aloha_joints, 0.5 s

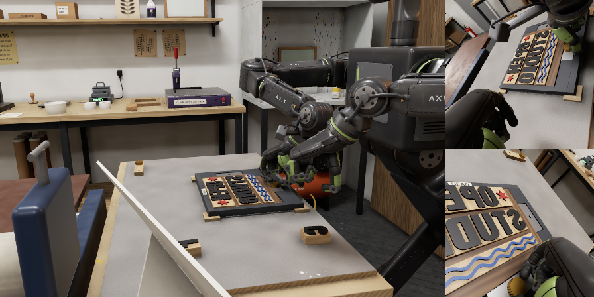R joints 91 -2 -105 106 79 -112 167, 353 5 32, 0 0 -100, 51 -86 0, 10, tips 14 29 106, 18 64 107, 6 45 63, -10 42 57, -22 41 52. L joints 120 84 -121 134 88 -50 6, 358 241 106, 0 0 -100, -71 71 0, 21, tips 16 -22 107, 17 -71 108, 6 -44 74, -10 -40 66, -21 -39 59. Torso joints 383. Base. Camera 657 906 386, -17 -95 -26, -98 18 -2
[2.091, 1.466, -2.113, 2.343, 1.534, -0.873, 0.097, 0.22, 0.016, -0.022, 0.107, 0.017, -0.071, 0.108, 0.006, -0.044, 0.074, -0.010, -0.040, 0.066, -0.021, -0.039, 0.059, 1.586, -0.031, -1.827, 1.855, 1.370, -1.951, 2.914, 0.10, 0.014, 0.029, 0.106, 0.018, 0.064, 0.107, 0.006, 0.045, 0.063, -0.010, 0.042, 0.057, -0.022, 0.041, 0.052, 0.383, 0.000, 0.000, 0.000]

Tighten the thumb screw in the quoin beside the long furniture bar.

[2.091, 1.466, -2.113, 2.342, 1.535, -0.873, 0.096, 0.22, 0.016, -0.022, 0.107, 0.017, -0.072, 0.108, 0.006, -0.044, 0.073, -0.010, -0.040, 0.065, -0.021, -0.039, 0.059, 1.588, -0.031, -1.827, 1.859, 1.374, -1.955, 2.914, 0.00, 0.020, 0.038, 0.103, 0.019, 0.055, 0.104, 0.006, 0.045, 0.063, -0.010, 0.043, 0.055, -0.021, 0.041, 0.052, 0.383, 0.000, 0.000, 0.000]
